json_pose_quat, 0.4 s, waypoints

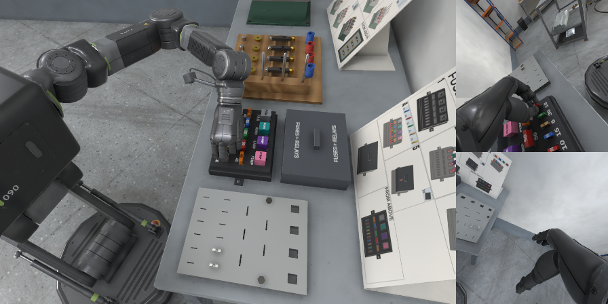R 396 -184 322, 0 0 -100, 100 0 0, 96, tips 15 -12 123, 21 106 124, 4 106 125, -13 107 122, -28 104 102. L 430 286 56, 3 -7 -100, -27 96 -7, 1, tips 15 -39 124, 23 -56 125, 6 -54 126, -10 -43 56, -22 -41 51. Base. Camera 663 -86 655, -30 51 -81, 90 43 -6
{"right": {"position": [0.396, -0.184, 0.322], "rotation": [0.001, -0.707, -0.707, 0.001], "gripper": 0.096, "thumb": [0.015, -0.012, 0.123], "index": [0.021, 0.106, 0.124], "middle": [0.004, 0.106, 0.125], "ring": [-0.013, 0.107, 0.122], "little": [-0.028, 0.104, 0.102]}, "left": {"position": [0.430, 0.286, 0.056], "rotation": [0.010, -0.138, 0.990, -0.035], "gripper": 0.001, "thumb": [0.015, -0.039, 0.124], "index": [0.023, -0.056, 0.125], "middle": [0.006, -0.054, 0.126], "ring": [-0.010, -0.043, 0.056], "little": [-0.022, -0.041, 0.051]}, "base": [0.000, 0.000, 0.000]}

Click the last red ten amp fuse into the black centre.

{"right": {"rotation": [0.001, -0.707, -0.707, 0.000]}, "left": {"position": [0.430, 0.285, 0.054], "rotation": [0.009, -0.125, 0.992, -0.035], "gripper": 0.000, "thumb": [0.015, -0.053, 0.119], "index": [0.022, -0.050, 0.123], "middle": [0.006, -0.046, 0.122], "ring": [-0.010, -0.043, 0.055], "little": [-0.021, -0.041, 0.052]}}
